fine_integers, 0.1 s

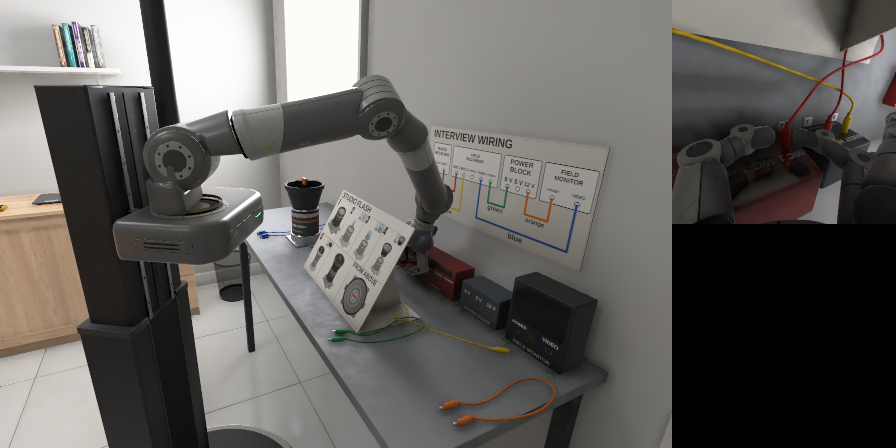R 524 468 45, -21 34 -92, -52 75 40, 21, tips 0 -23 157, 30 126 155, 0 21 160, -30 124 158. Base. Camera 463 -691 579, -14 93 -33, 99 15 1
52403,46846,4475,8849,-28434,-6063,2126,0,-2315,15705,3034,12605,15542,0,2141,15979,-3034,12394,15775,0,0,0

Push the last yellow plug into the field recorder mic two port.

53215,43777,5703,9088,-28588,-5683,2380,0,-2452,15805,3034,12510,15637,0,2263,16062,-3034,12493,15774,-24,1,4
